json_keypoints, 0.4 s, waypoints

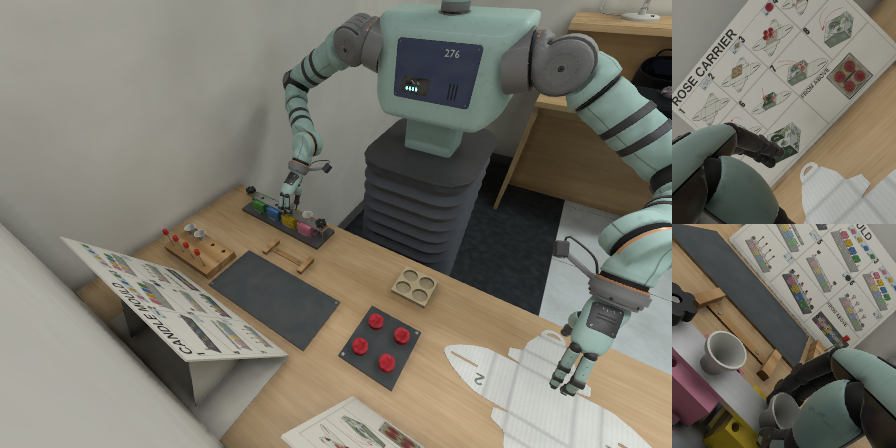R 294 -302 867, 9 -2 -100, 100 -3 9, 17, tips 12 25 104, 20 54 105, 5 55 105. L 449 400 982, 0 0 -100, -100 0 0, 81, tips 13 10 103, 18 -89 104, 3 -89 105. Base. Camera 813 236 1467, -60 -43 -67, -56 83 -3
{"right": {"points": [283.0, -299.2, 986.2, 275.2, -301.1, 865.0, 312.1, -302.2, 868.4], "thumb": [11.7, 24.7, 103.9], "index": [20.4, 53.6, 105.3], "middle": [5.1, 55.0, 105.0]}, "left": {"points": [449.7, 400.2, 1101.8, 399.1, 400.2, 981.9, 499.7, 400.2, 981.7], "thumb": [12.7, 10.3, 103.3], "index": [17.8, -89.0, 104.3], "middle": [3.4, -89.5, 105.3]}, "base": [0.0, 0.0, 0.000]}

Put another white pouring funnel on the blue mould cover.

{"right": {"points": [283.0, -299.2, 986.2, 264.1, -300.7, 864.0, 323.2, -302.5, 869.4], "thumb": [12.7, 13.2, 103.9], "index": [20.5, 66.1, 105.3], "middle": [5.1, 65.5, 105.0]}, "left": {"points": [449.6, 400.1, 1101.9, 399.0, 400.2, 982.0, 499.6, 400.2, 981.7]}}
